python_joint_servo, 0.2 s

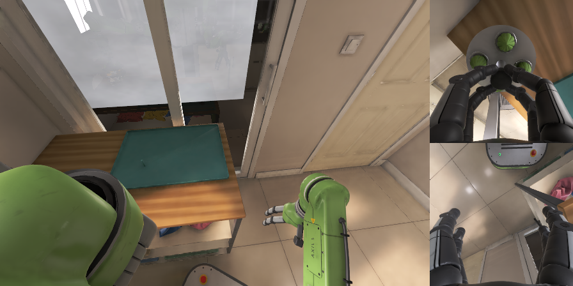R joints -15 -51 96 74 105 165 30, 368 -119 60, 0 0 -100, 0 100 0, 126, tips 18 -74 147, 18 74 147, -18 74 147, -18 -74 147. L joints 95 67 32 11 125 141 -156, 24 813 207, 0 0 -100, 100 -10 0, 8, tips 20 11 145, 18 -13 145, -18 -14 146, -18 14 146. Torso joints 631. Base. Head 25 46. Camera 103 38 659, 63 29 -72, 42 -91 0
right.servo_j([-0.257, -0.898, 1.679, 1.284, 1.831, 2.879, 0.516])
right.gripper.move(0.126)
right.move_thumb(0.018, -0.074, 0.147)
right.move_index(0.018, 0.074, 0.147)
right.move_middle(-0.018, 0.074, 0.147)
right.move_ring(-0.018, -0.074, 0.147)
left.servo_j([1.663, 1.166, 0.559, 0.190, 2.186, 2.463, -2.719])
left.gripper.move(0.008)
left.move_thumb(0.020, 0.011, 0.145)
left.move_index(0.018, -0.013, 0.145)
left.move_middle(-0.018, -0.014, 0.146)
left.move_ring(-0.018, 0.014, 0.146)
torso.move(0.631)
base.move(0.000, 0.000, 0.000)
head.move(0.436, 0.799)

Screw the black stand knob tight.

right.servo_j([-0.257, -0.898, 1.680, 1.282, 1.831, 2.879, 0.516])
left.servo_j([1.661, 1.166, 0.564, 0.177, 2.197, 2.448, -2.891])
left.gripper.move(0.000)
left.move_thumb(0.019, 0.005, 0.142)
left.move_index(0.018, -0.001, 0.141)
left.move_middle(-0.018, -0.001, 0.141)
left.move_ring(-0.018, -0.001, 0.140)
head.move(0.434, 0.799)
